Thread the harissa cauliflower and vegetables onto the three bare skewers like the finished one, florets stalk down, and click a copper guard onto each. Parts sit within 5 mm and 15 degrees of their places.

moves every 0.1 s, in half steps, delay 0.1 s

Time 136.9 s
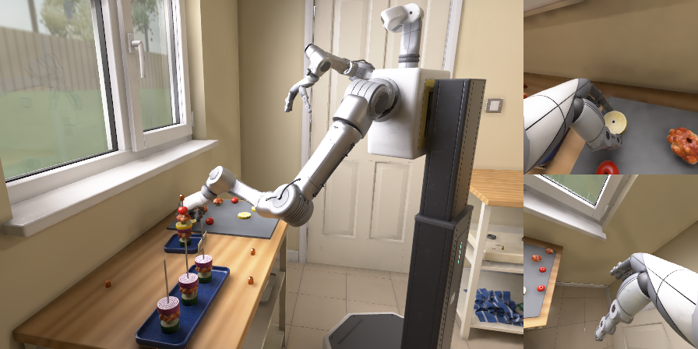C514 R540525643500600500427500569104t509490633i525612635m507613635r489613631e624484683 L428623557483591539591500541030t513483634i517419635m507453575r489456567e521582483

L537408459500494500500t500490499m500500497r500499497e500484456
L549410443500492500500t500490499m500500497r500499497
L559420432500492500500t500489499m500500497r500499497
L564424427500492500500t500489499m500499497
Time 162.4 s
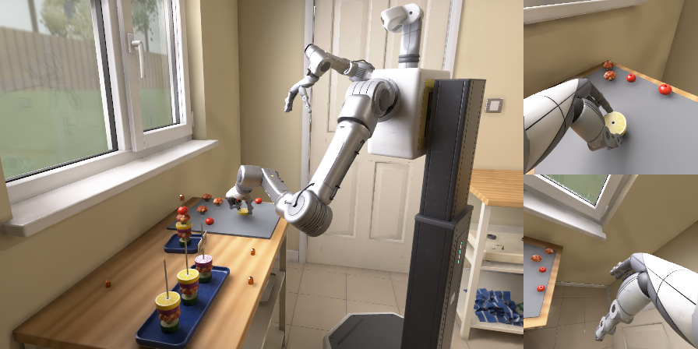C514 R540525643500600500427500569104t509490633i525612635m507613635r489613631e624484683 L480618575524591535582500443029t513483634i516423635m507453576r489457568e531583466

L498438407500478500500t500488499m500500497r500500497
L496450392500474500500t500489499m500500497r500499497
L495456386500472500500t500489499m500500497r500499497
L495462386500472500500t500488499m500500497r500499497
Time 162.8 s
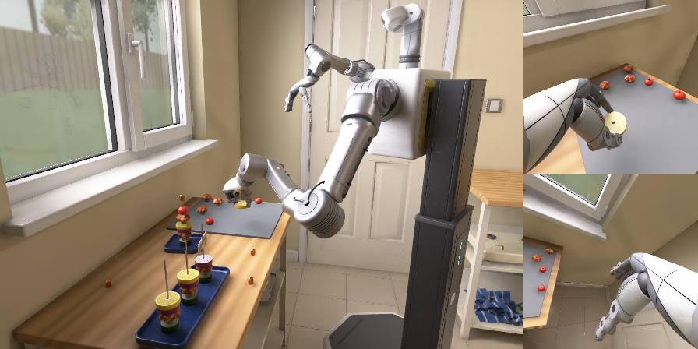C514 R541525643500600500427500569104t509490633i525612635m507613635r489613631e624484683 L478606556518591539591500458028t513483634i517424635m507453573r489456564e536577452

L495462386500472500500t500488499m500500497r500499497
L495462386499472498500t500488498m500499497
L495462386497472499500t500488498r500499499
L495462386498474501500t500488498r500499499
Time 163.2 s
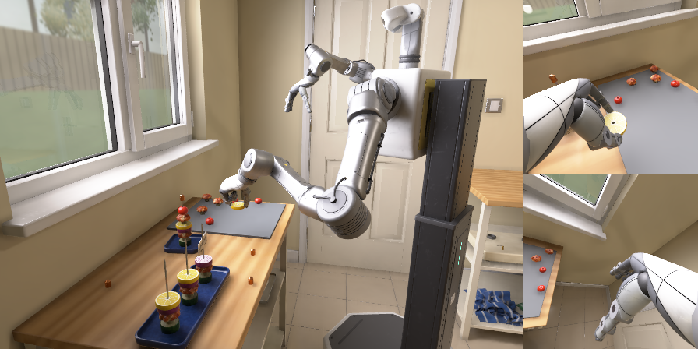C514 R541525643500600500427500569104t509490633i525612635m507613635r489613631e624484683 L476599533510590542597500476028t513482634i517424635m507452569r489455561e548571438

L494462384500476500500t500489499m500499499
L494462384500478500500t500489499
L495464386498478501500t500489499
L495466386498478501500t500488498
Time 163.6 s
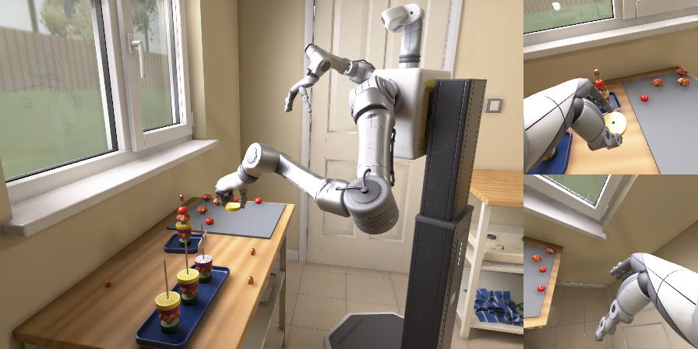C514 R541525643500600500427500569104t509490633i525612635m507613635r489613631e624484683 L474591510503590543600500493029t513483634i517424635m507451568r489454560e560562426

L495466386500476500500t500488498
L496468383500474500500t500488498
L496470383498472501500t500489499
L496472383497470499500t500489499
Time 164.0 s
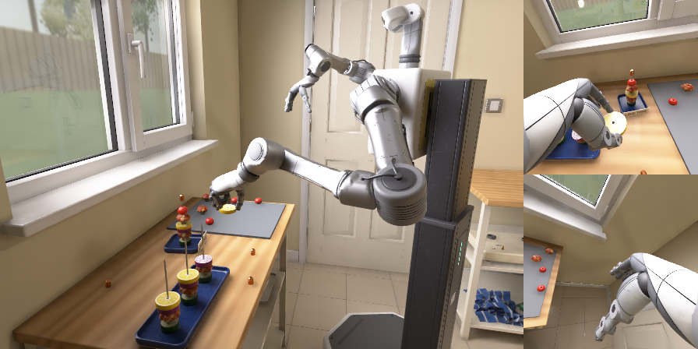C514 R541525643500600500427500569104t509490633i525612635m507613635r489613631e624484683 L472585486496590543600500510029t513482634i517424635m507451567r489454560e572554419

L495476386499468498500t500489499
L496482394500466500500t500488498
L498488407498468501500t500488498
L499492435498474501500t500488498e518500501
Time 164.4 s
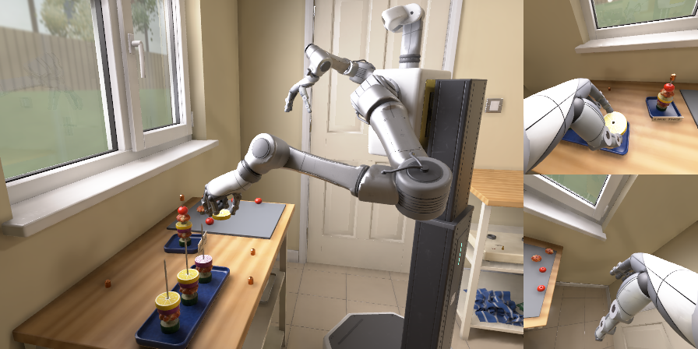C514 R541525643500600500427500569104t509490633i525612635m507613635r489613631e624484683 L470581464487590541595499532029t513482634i517424635m507451567r489454560e581550416

L500496461498484501500t500489499
L502498484498492501500t500489499
L502500495t500489499
Lt501488498
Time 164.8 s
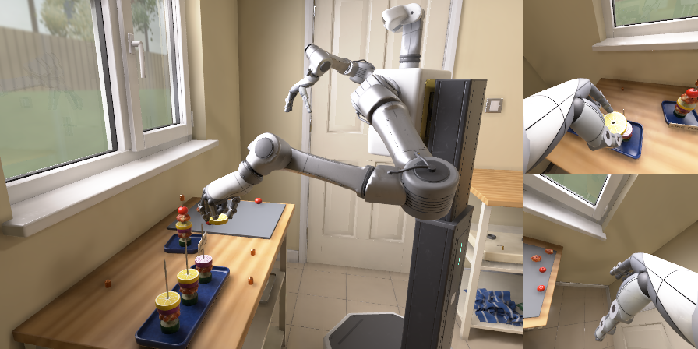C514 R540525643500600500428500569104t509490633i525612635m507613635r489613631e624484683 L469580456483591539591500541029t513483634i517424635m507451567r489454560e584550416

Lt501488498
Lt501488498
Lt501489499
Lt501489499
Lt501489499
L501498502t501488498
L491498504t501488498
